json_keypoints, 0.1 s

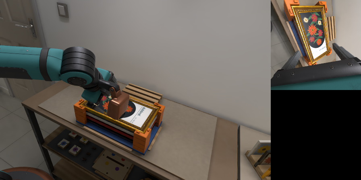R 428 -361 244, 58 -2 -82, 82 -3 58, 110. Camera -10 -648 645, 76 31 -57, 42 -90 8
{"arm": {"points": [358.7, -358.8, 341.5, 375.1, -359.5, 206.0, 481.1, -363.0, 281.2]}}

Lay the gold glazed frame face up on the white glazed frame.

{"done": true}
